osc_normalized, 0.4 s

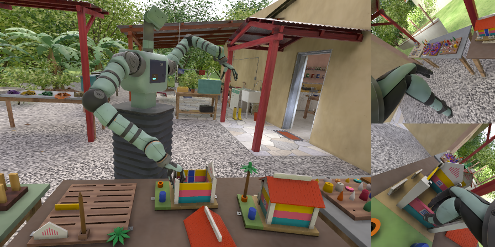R 378 -346 785, 3 2 -100, 89 45 4, 17, tips 13 25 105, 17 54 106, 4 55 106. L 435 353 1231, 0 0 -100, -100 0 0, 81, tips 13 10 103, 18 -89 104, 3 -90 105. Base. Camera 679 -1042 1280, -35 90 -27, 92 38 6

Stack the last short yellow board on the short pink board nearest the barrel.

[-0.127, -0.096, 0.187, 0.001, 0.016, -0.337, 0.58, 0.000, 0.000, 0.000, 0.000, 0.000, 0.000, 0.000, 0.000, 0.000, 0.000, 0.000, 0.000, 0.000, 0.000, 0.000, -1.00, 0.000, 0.000, 0.000, 0.000, 0.000, 0.000, 0.000, 0.000, 0.000, 0.000, 0.000, 0.000]
